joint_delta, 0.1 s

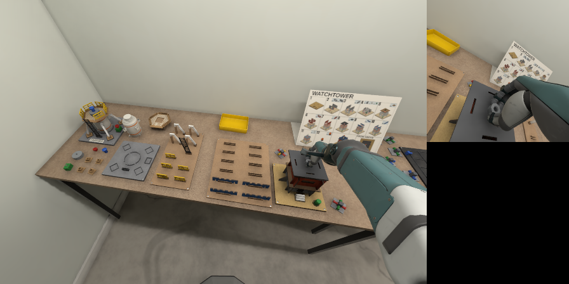R joints -66 34 85 24 6, 310 613 182, -6 3 -100, 48 87 -1, 15, tips 15 31 124, 24 61 125, 6 61 125. Torso joints 643. Base. Head 91 50. Camera -62 250 732, -1 64 -77, 100 1 0

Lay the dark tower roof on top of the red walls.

R500500500500500485t500515495i499494498m500491496 B500500500 E499500
